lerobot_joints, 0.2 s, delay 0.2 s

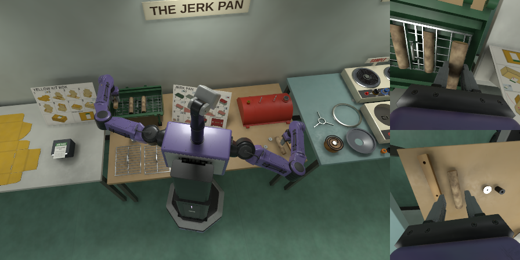R joints 131 112 36 97 -78 -93 -1, 337 -583 105, 0 0 -100, -39 92 0, 46. L joints 105 85 65 70 -56 -97 29, 432 649 208, 0 0 -100, -27 96 0, 31. Torso joints 795. Base. Camera -475 -72 1591, 48 8 -88, 16 -99 0
{"right_j1.pos": 131.4, "right_j2.pos": 111.9, "right_j3.pos": 36.3, "right_j4.pos": 97.3, "right_j5.pos": -78.3, "right_j6.pos": -93.4, "right_j7.pos": -1.2, "right_grip.pos": 49, "left_j1.pos": 104.7, "left_j2.pos": 85.1, "left_j3.pos": 64.6, "left_j4.pos": 70.3, "left_j5.pos": -55.8, "left_j6.pos": -96.5, "left_j7.pos": 29.2, "left_grip.pos": 33, "t1.pos": 794.7, "forward.pos": 0.0, "left.pos": 0.0, "turn_left.pos": 0.0}

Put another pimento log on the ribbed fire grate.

{"right_j1.pos": 131.9, "right_j2.pos": 111.3, "right_j3.pos": 33.9, "right_j4.pos": 96.1, "right_j5.pos": -79.2, "right_j6.pos": -90.5, "right_j7.pos": -2.8, "right_grip.pos": 49, "left_j1.pos": 104.7, "left_j2.pos": 85.2, "left_j3.pos": 64.7, "left_j4.pos": 70.3, "left_j5.pos": -55.8, "left_j6.pos": -96.6, "left_j7.pos": 29.3, "left_grip.pos": 22, "t1.pos": 794.7, "forward.pos": -0.1, "left.pos": 0.0, "turn_left.pos": 0.0}
